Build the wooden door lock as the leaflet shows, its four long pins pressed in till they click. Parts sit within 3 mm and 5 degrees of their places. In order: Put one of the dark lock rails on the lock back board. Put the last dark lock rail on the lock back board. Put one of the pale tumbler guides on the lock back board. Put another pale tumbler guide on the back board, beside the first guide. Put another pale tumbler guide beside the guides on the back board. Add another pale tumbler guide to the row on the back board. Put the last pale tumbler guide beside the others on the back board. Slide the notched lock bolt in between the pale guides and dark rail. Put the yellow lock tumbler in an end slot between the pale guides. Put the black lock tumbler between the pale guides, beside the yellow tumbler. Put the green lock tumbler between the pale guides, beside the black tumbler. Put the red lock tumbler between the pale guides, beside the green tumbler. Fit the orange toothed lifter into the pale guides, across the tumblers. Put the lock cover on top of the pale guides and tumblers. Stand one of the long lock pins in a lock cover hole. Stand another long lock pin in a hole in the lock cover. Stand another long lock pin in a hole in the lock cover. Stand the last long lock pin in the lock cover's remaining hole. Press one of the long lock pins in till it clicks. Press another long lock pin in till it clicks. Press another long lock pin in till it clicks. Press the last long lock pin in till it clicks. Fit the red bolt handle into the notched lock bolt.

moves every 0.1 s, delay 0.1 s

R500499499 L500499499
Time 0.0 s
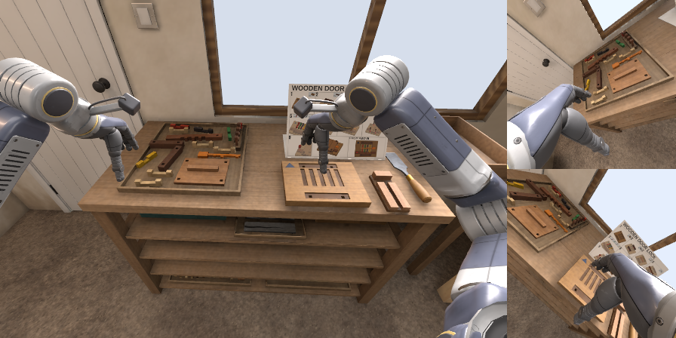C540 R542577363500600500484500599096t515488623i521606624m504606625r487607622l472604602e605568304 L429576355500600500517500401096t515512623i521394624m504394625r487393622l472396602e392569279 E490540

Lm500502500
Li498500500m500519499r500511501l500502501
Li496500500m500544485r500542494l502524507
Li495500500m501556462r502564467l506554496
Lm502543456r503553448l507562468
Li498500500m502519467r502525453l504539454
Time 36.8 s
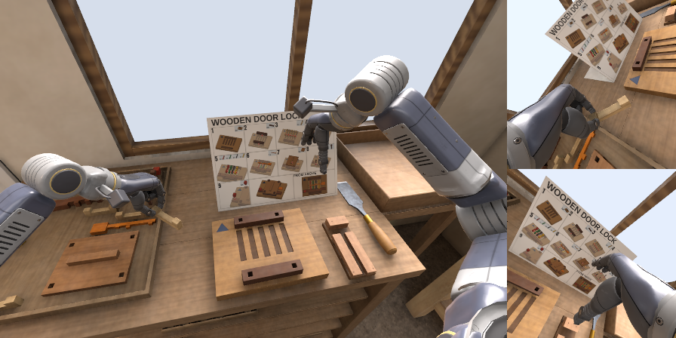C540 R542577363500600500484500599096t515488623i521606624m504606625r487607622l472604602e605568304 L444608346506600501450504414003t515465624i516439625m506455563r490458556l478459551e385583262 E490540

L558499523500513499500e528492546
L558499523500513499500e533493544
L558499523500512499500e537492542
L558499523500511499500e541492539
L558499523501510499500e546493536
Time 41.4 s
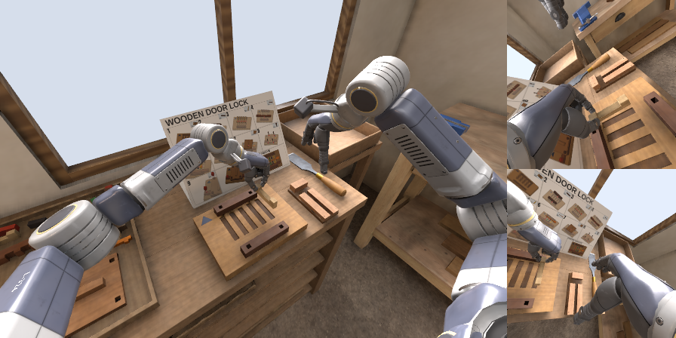C540 R543578362500600500484500599096t515488623i521606624m504606625r487607622l472604602e605568303 L509614372508600496418504443003t516465624i516440625m506455563r490457556l478459551e431576304 E491540

E590515
E598517
E583514
E552509
hold
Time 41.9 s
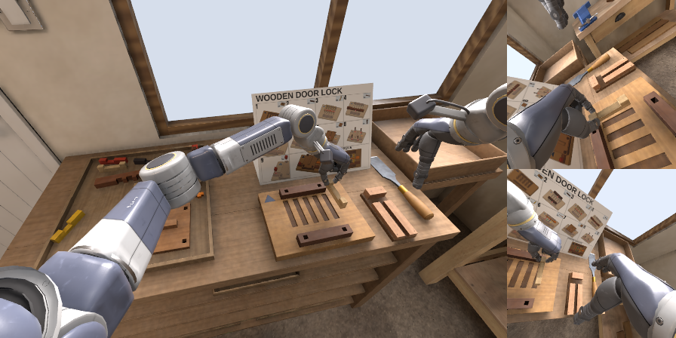C544 R594576336500600500526500597096t515488623i521606624m504606625r487607622l472604602e626567257 L566613359506600493402504481003t516465624i516440625m506455563r490457556l478459551e467575328 E515544

hold
hold
hold
hold
hold
L499505499
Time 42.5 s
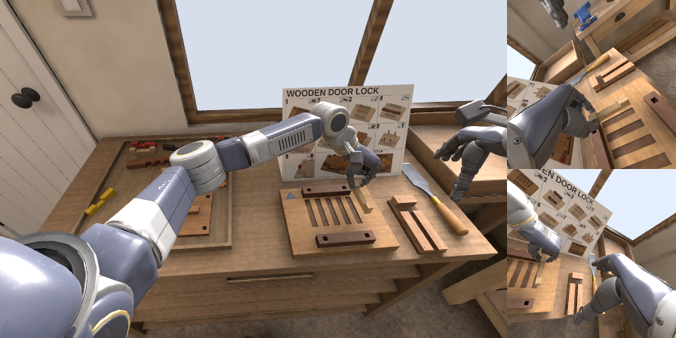C545 R602576328500600500534500594096t515488623i521606624m504606625r487607622l472604602e628567246 L577613353505600493401504490003t516465624i516440625m506455563r490457556l478459551e476575331 E520545

L499511499
L499515498
L499515498t500493498
L499512498
L499508499
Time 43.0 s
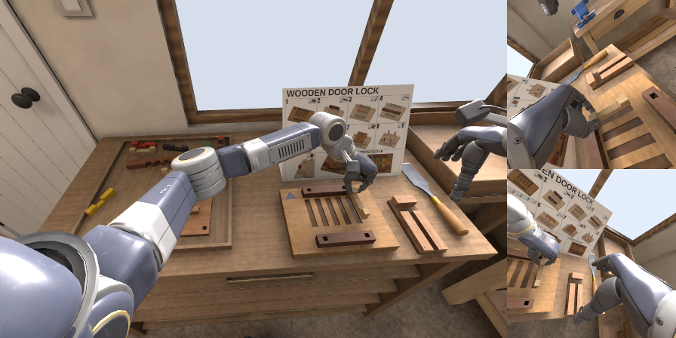C545 R602576328500600500534500594096t515488623i521606624m504606625r487607622l472604602e628567246 L577620353505600493401504490003t516465624i516440625m506455563r490457556l478459551e476578330 E520545

L498504499
L498502500
hold
hold
hold
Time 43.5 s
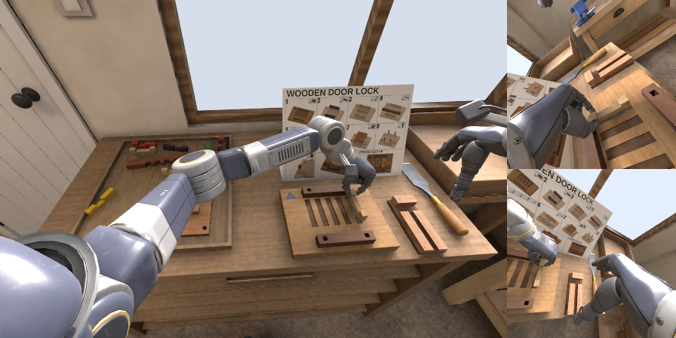C545 R602576328500600500534500594096t515488623i521606624m504606625r487607622l472604602e628567246 L577622353505600493401504490003t516465624i516439625m506455563r490457556l478459551e476579330 E520545

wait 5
L498503499
L497506499499501501500
L498506499
L499504499
L499504499
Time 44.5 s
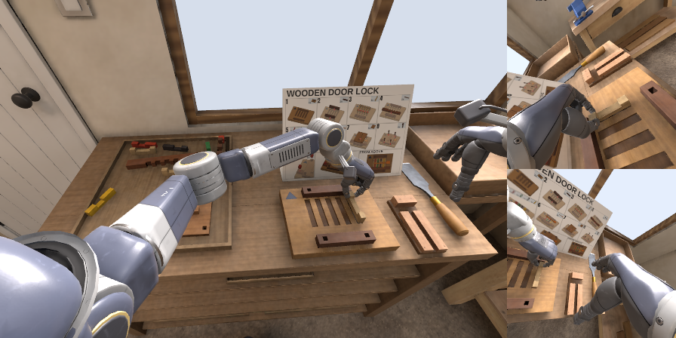C545 R602576328500600500534500594096t515488623i521606624m504606625r487607622l472604602e628567246 L577624353504600492400503491003t516465624i516439625m506455563r490457556l478459551e476580329 E520545

L498503499
L498502499
hold
hold
L499499499
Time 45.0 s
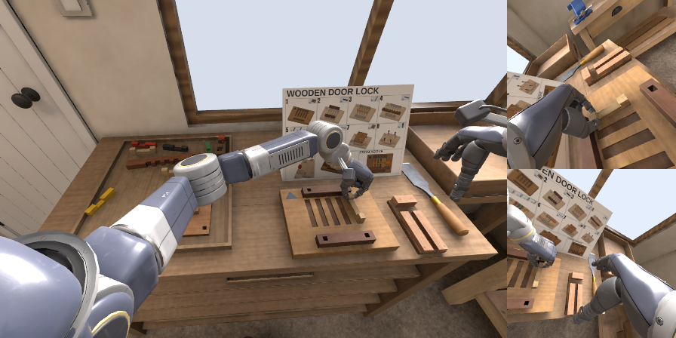C545 R602576328500600500534500594096t515488623i521606624m504606625r487607622l472604602e628567246 L577625353504600492400503491003t516465624i516439625m506455563r490457556l478459551e476581329 E520545

Lt500495498i500506498
L499500499t500498500i500502500
Lt500501500i500499500
Lt500502500i500498500
Lt500503500i500497500
Li500497500
Lt500503500i500498500m500501502r500501501l500501501
Lm500499504r500503503l500501504
Lt500502500m500500505r500502506l500501503
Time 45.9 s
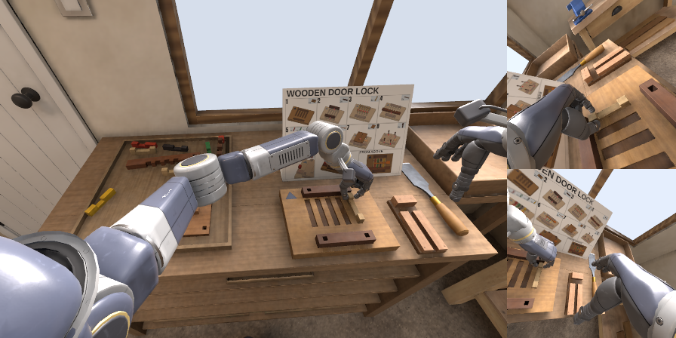C545 R602576328500600500534500594096t515488623i521606624m504606625r487607622l472604602e628567246 L577626353504600492400503491009t515469624i516436625m506455563r490457556l478459551e476581329 E520545

Lm500501508r500501504l501501506
L499498499r500500503
L499495499m500501503r500500502l501501504
L498489500m500500502r500500502l500500502
L496483500m500500502r500500502
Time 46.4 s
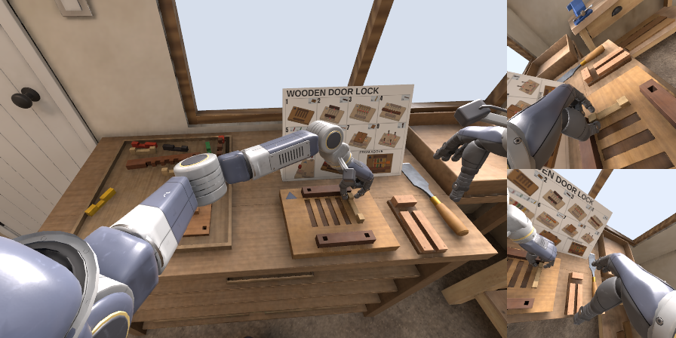C545 R602576328500600500534500594096t515488623i521606624m504606625r487607622l472604602e628567246 L577625352504600492400503491010t515471624i516435625m507456572r490460562l479461558e476581329 E520545

L488476502501497500500t500501500r500500502l500500501e489487507
L476472504501493500500r500500502
L458477508500490500500m500500501r500500502
L445486512500487500500
L438494513501484500500e444506498
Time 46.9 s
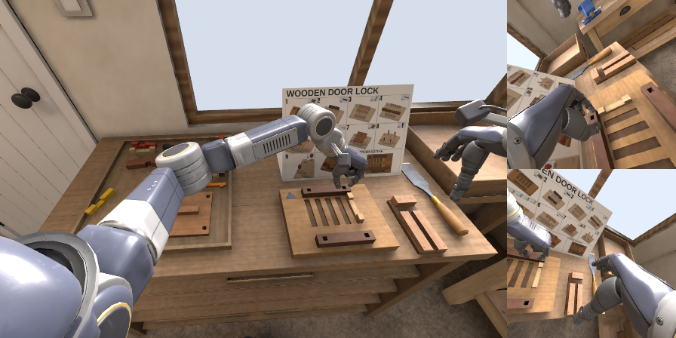C545 R602576328500600500534500594096t515488623i521606624m504606625r487607622l472604602e628567246 L566613355505600494402503482011t515472624i516435625m507456574r490460565l479461560e465577333 E520545

L437498513501482500500e443505493
L437500513500481500500e447505489
L438500513500479501500e451506485
L438500513501478501500e454506481
L438499513501477501500e458505479
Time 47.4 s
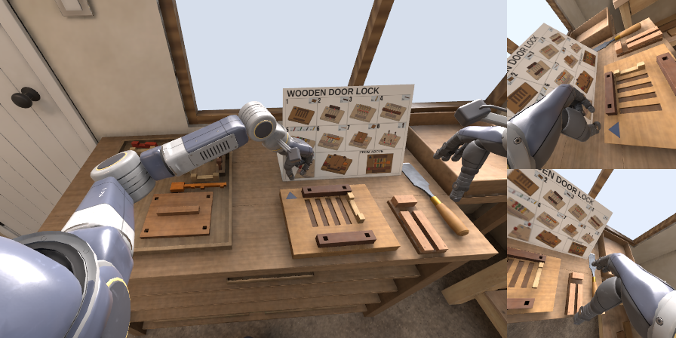C545 R602576328500600500534500594096t515488623i521606624m504606625r487607622l472604602e628566246 L533612363507600497414504449011t515472624i516435625m507456574r490460566l479461560e434580328 E520545

L437500513501477501500e462504477
L438500513501477501500e466504476
L438500513500476501500e470503476
L438500513500476502500e474502477
L438499514501477502500e477502477
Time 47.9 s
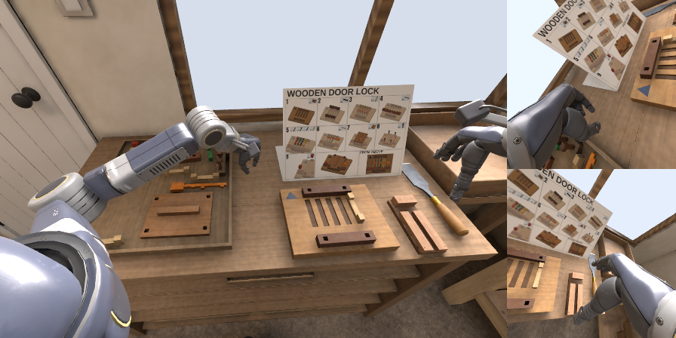C545 R602576328500600500534500594096t515488623i521606624m504606625r487607622l472604602e628567246 L499612371506600502445505417011t515472624i516435625m507456574r490460566l479461560e413583314 E520545

L438499514501478502500e479501477
L438499514500479501500e482501478
L439500513500480501500e484501479
L439501513500481501500e486499481
L439502513500483502500e488499483
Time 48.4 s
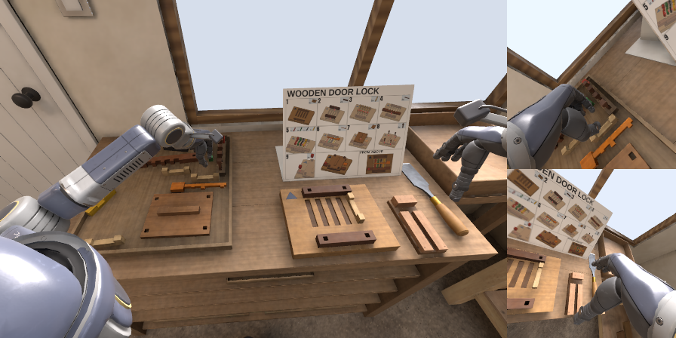C545 R602576328500600500534500594096t515488623i521606624m504606625r487607622l472604602e628567246 L465612379503600504483504402011t515472624i516435625m507456574r490460566l479461560e402584301 E520545

L445509512501486502500e492503484
L454516510501489501500e495507485
L470521506500492501500
L486522502500495501500
L496516500
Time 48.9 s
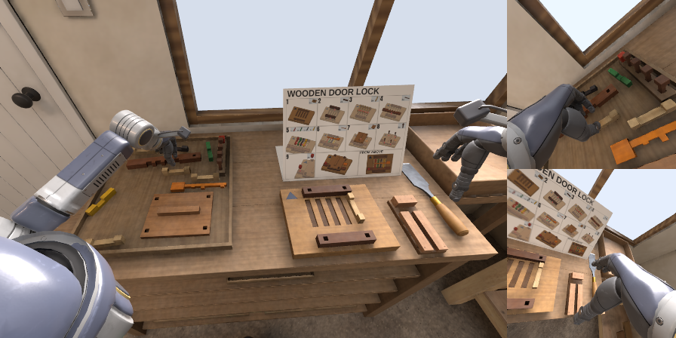C545 R602576328500600500534500594096t515488623i521606624m504606625r487607622l472604602e628567247 L438619386500600505508505400011t515472624i516435625m507456574r490460566l479461560e398587292 E520545

L500508500
L500504499
hold
L500500499
L501500499
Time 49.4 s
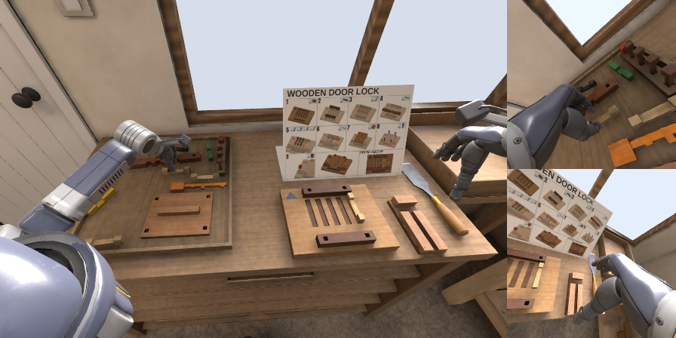C545 R602576328500600500534500594096t515488623i521606624m504606625r487607622l472604602e628567246 L437624386500600505510505401011t515472624i516435625m507456574r490460566l479461560e398590291 E520545

hold
hold
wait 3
L501499499
hold
hold
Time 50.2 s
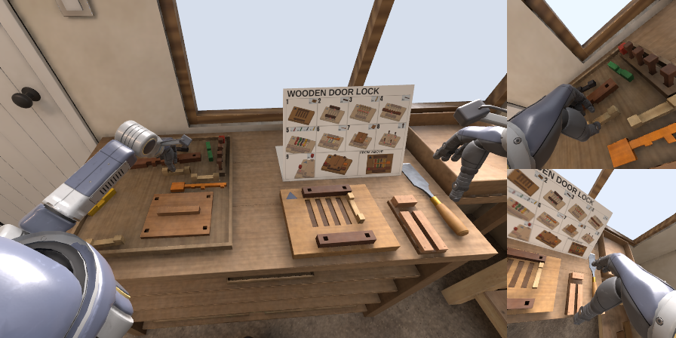C545 R602576328500600500534500594096t515488623i521606624m504606625r487607622l472604602e628567247 L437624386500600505510505401011t515472624i516435625m507456574r490460566l479461560e399590291 E520545

hold
L500504499
L500508499
L500511499
L500511499
L500510499
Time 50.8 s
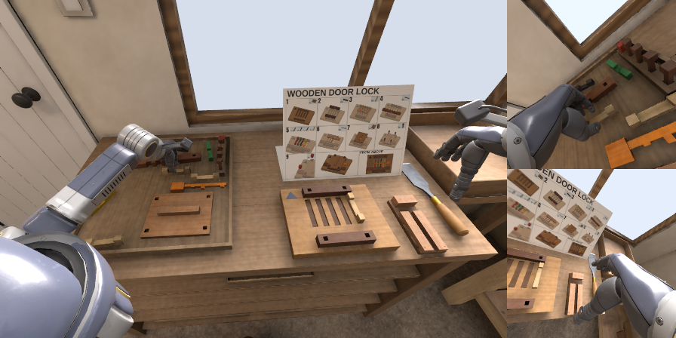C545 R602576328500600500534500594096t515488623i521606624m504606625r487607622l472604602e628567247 L437628386500600505510505401011t515472624i516435625m507456574r490460566l479461560e399592291 E520545

L500508499
Le500499501
L500501499
hold
hold
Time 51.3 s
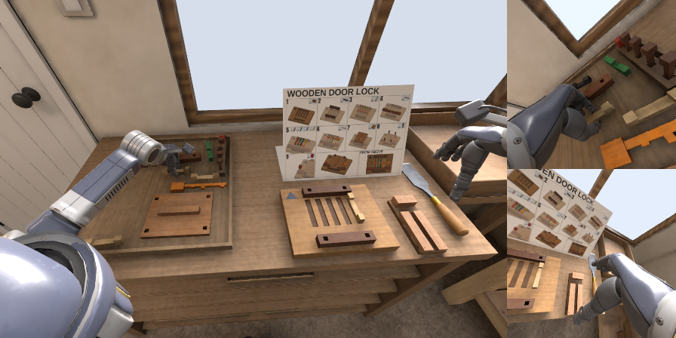C545 R602576328500600500534500594096t515488623i521606624m504606625r487607622l472604602e628567246 L437631386500600505510505401011t515472624i516435625m507456574r490460566l479461560e400593290 E520545

Lt500497500i500504500
L500500499t500496500i500505500
Li500505500
Lt500496500i500505500
Li500505500
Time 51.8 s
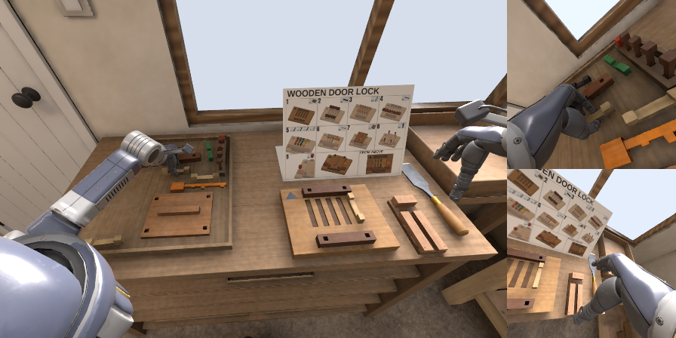C545 R602576328500600500534500594096t515488623i521606624m504606625r487607622l472604602e628567246 L437632386500600505510505401005t515468624i516440626m507456574r490460566l479461560e400593290 E520545

Lt500499500i500502499
Lt501495498i501506497m500500498r500500499l500500499
L500499499t501492498i502508497m500500497r500500497l501500497
L501497499i501507498
L502489499500501500500t501492498i501507498m500500497r500500497
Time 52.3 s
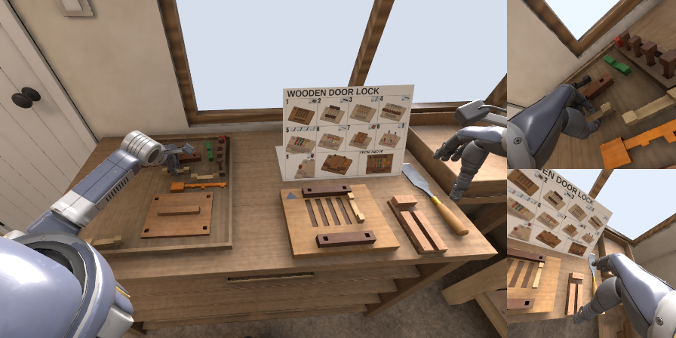C545 R602576328500600500534500594096t515488623i521606624m504606625r487607622l472604602e628567246 L437631386500600505510505401004t515468624i516442625m507456572r490460564l479461558e400593290 E520545

L506481497500503500500i501508498m500500497r500500497l501500498
L517473493500507500500m500500497l500500498
L531468489500510500500m500500497r500500497l500500498e497485511
L546473485500514500500m500500497r500500497l500500498e501487515
L557481482500517500500e506492518
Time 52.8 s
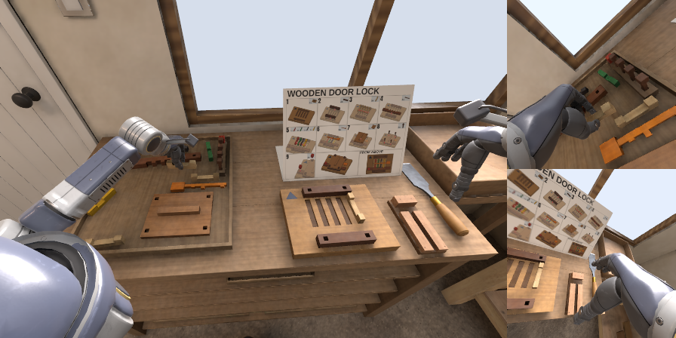C545 R602576328500600500534500594096t515488623i521606624m504606625r487607622l472604602e628567246 L447619383500600505498505400003t515467624i516442626m507456568r490460560l479461555e399588293 E520545

L562490480500519500500m500500497r500499498l500499498e510497520
L563496479500521499500e514499521
L562498479500522500500e516499522
L562499480500523500500m500499498r499499499l500499499e518497525
L562500480500525500500e521497526
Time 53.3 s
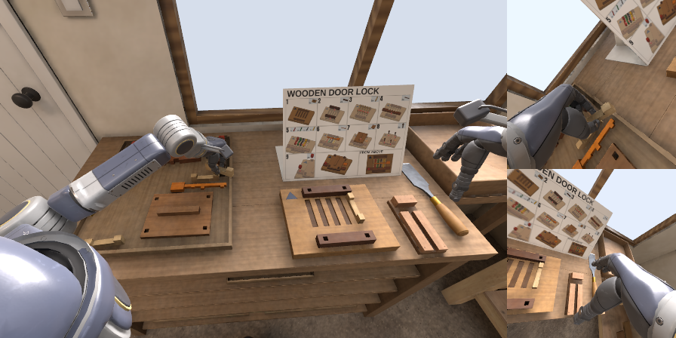C545 R602576328500600500534500594096t515488623i521606624m504606625r487607622l472604602e628567247 L481615372501600505460505409003t515467624i516442626m507456565r490459558l479460552e404586303 E520545

L562500480499525499500e525497527
L562499480499525499500r500499499l500499499e529496528
L562499479500525500500e533496528
L562499479501525500500e537495527
L562499480500524499500e542494526
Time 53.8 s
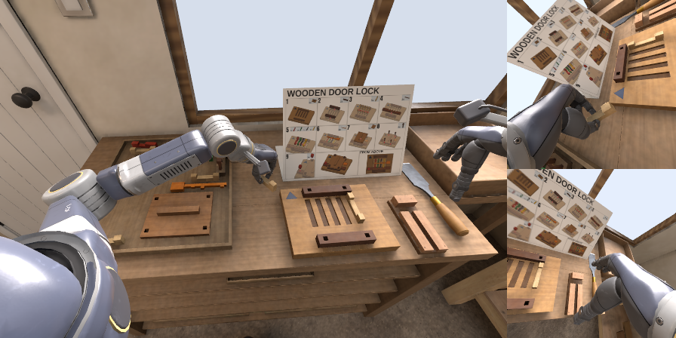C545 R602576328500600500534500594096t515488623i521606624m504606625r487607622l472604602e628567246 L516616361503600503422504437004t515467624i516442626m507455563r490458556l478458551e419583318 E520545

L562499480500523499500e545493524
L562500480500522499500e549495520
L562499480500520499500e551496516
L561500480500518499500e554496512
L557502481501515499500e553494508
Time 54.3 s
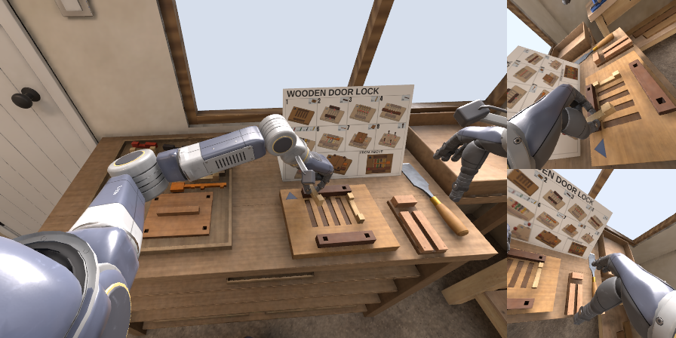C545 R602576328500600500534500594096t515488623i521606624m504606625r487607622l472604602e628567246 L550616350504600501403504474004t515467624i516442626m507455563r490458556l478458551e444580330 E520545

L550506483501512500500
L534513488500508500500
L518518493500505499500
L505515498
L499508500
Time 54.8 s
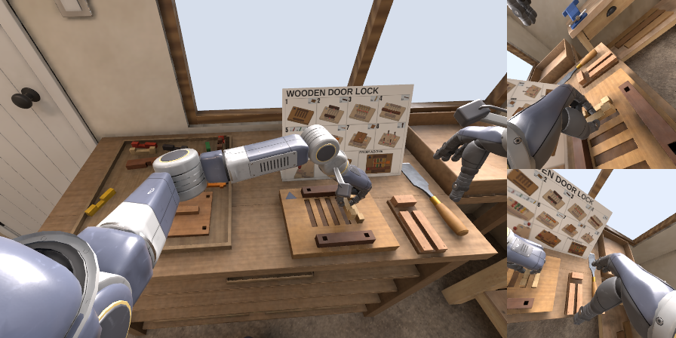C545 R602576328500600500534500594096t515488623i521606624m504606625r487607622l472604602e628567246 L570622343504600500400504492004t515467624i516442626m507455563r490458556l478458551e465580331 E520545

L498504500
L499502499
hold
hold
hold
hold
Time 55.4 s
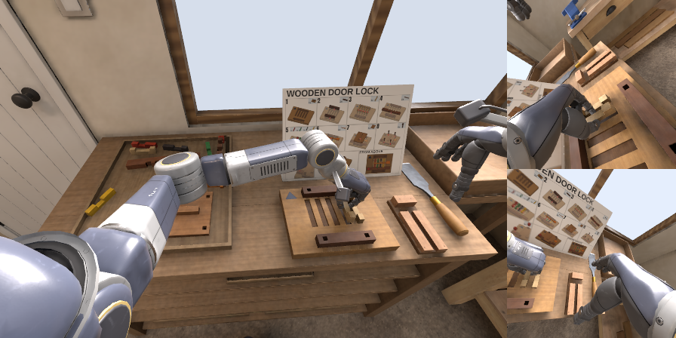C545 R602576328500600500534500594096t515488623i521606624m504606625r487607622l472604602e628567246 L570624343504600500400504492004t515467624i516442626m507455563r490458556l478458551e465582331 E520545

hold
L498499500
hold
hold
L498500499
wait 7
L499502500500499500500
L500505500500498501500
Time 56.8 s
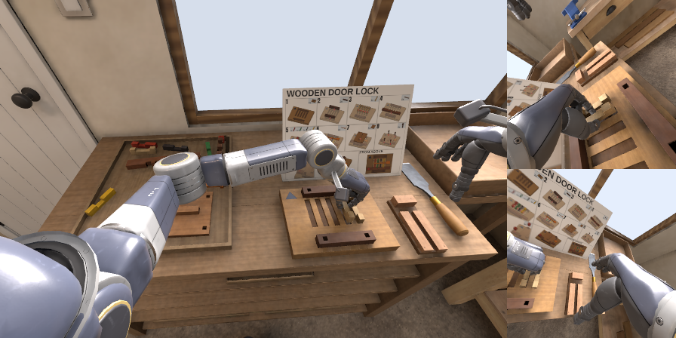C545 R602576328500600500534500594096t515488623i521606624m504606625r487607622l472604602e628567246 L570624344504600500400504491004t515467624i516442626m507455563r490458556l478458551e465582331 E520545

L500505500
L499504499
hold
hold
hold
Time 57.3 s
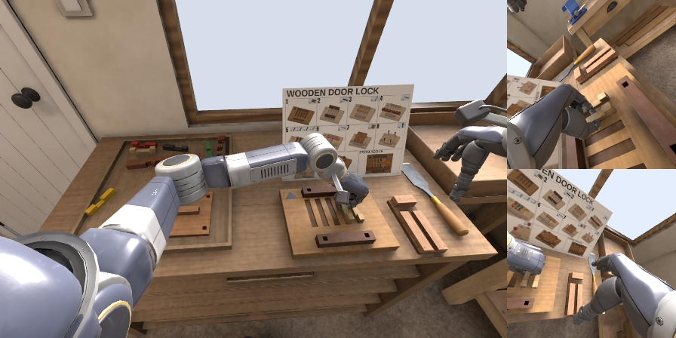C545 R602576328500600500534500594096t515488623i521606624m504606625r487607622l472604602e628567246 L570627344503600500401503490004t515467624i516442626m507455563r490458556l478458551e466583330 E520545

L499500499t501496499i500504499
Lt500499500i500501500
Lt500502500i500499500
L499500500t500503500i500497500
Lt500503500
hold
